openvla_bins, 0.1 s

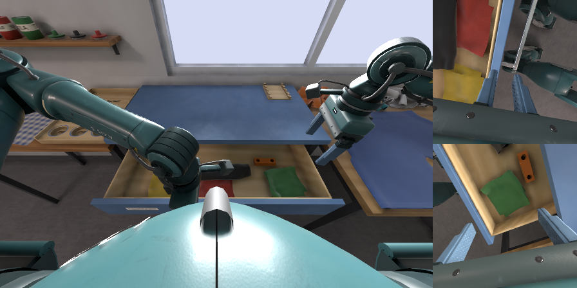R 272 1 393, -9 65 75, 17 -74 65, 100. L -59 150 381, 3 66 75, -1 75 -66, 25. Base. Head 0 49. Camera 1211, 0 -66 -75

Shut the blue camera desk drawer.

128 128 128 128 128 128 232 133 135 130 130 128 128 58 128 128 128 128 128
